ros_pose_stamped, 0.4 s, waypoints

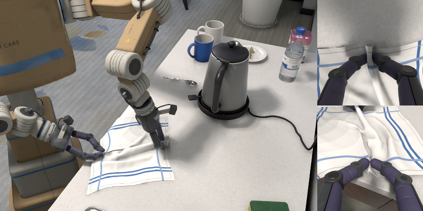R 390 201 923, 37 79 -50, 90 -43 0, 0, tips 0 -9 147, 0 7 148. L 433 391 928, 12 29 -95, 93 -37 1, 0, tips 0 10 147, 0 -6 147. Camera 1088 138 1690, -71 26 -65, 36 93 -2
right_pose: {position: {x: 0.3898, y: 0.2011, z: 0.9227}, orientation: {x: -0.732, y: -0.461, z: -0.424, w: 0.270}}
right_gripper: {position: 0.0000}
right_thumb: {thumb_x: 0.0000, thumb_y: -0.0087, thumb_z: 0.1473}
right_index: {index_x: 0.0000, index_y: 0.0070, index_z: 0.1478}
left_pose: {position: {x: 0.4330, y: 0.3912, z: 0.9275}, orientation: {x: -0.818, y: -0.553, z: -0.132, w: 0.085}}
left_gripper: {position: 0.0000}
left_thumb: {thumb_x: 0.0000, thumb_y: 0.0098, thumb_z: 0.1473}
left_index: {index_x: 0.0000, index_y: -0.0059, index_z: 0.1474}

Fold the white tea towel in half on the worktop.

right_pose: {position: {x: 0.3907, y: 0.2003, z: 0.9196}, orientation: {x: -0.733, y: -0.462, z: -0.422, w: 0.266}}
right_thumb: {thumb_x: 0.0000, thumb_y: 0.0188, thumb_z: 0.1315}
right_index: {index_x: 0.0000, index_y: -0.0296, index_z: 0.1232}
left_pose: {position: {x: 0.4317, y: 0.3918, z: 0.9230}, orientation: {x: -0.819, y: -0.553, z: -0.129, w: 0.090}}
left_thumb: {thumb_x: 0.0000, thumb_y: -0.0179, thumb_z: 0.1313}
left_index: {index_x: 0.0000, index_y: 0.0300, index_z: 0.1226}
